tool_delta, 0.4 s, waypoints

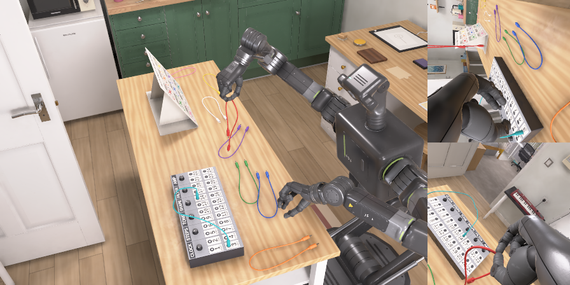R 5 816 1235, -7 100 -5, -81 -9 -57, 0, tips 18 39 107, 19 51 108, 7 45 63, -11 43 56, -22 42 51. L 164 1022 897, -63 77 -13, 21 0 -98, 25, tips 15 -27 125, 24 -66 126, 6 -67 126, -10 -40 66, -21 -39 60. Base. Camera 1213, -4 63 78, 100 6 0

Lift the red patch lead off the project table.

R646543522505500507501t503521485i504482485m500500500r500500500l500500500 L499500501500500500501t500500500i500500500r500500500l501500499 B500500500
